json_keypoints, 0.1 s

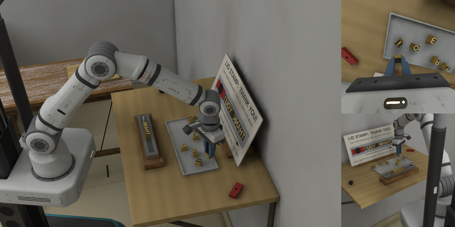R 646 44 49, 0 0 -100, -64 77 0, 17. Camera 725 -1154 1242, -13 75 -64, 99 13 -5
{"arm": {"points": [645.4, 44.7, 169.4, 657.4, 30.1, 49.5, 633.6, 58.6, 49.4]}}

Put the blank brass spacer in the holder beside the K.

{"arm": {"points": [611.0, 64.1, 199.3, 618.8, 57.0, 79.3, 603.6, 70.4, 79.3]}}
